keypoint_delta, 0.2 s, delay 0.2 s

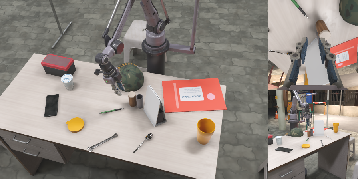R -152 1067 917, 24 97 2, 44 -13 89, 27. Camera 1228, -6 76 65, 100 7 0

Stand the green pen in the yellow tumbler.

R442537482524495501497499510
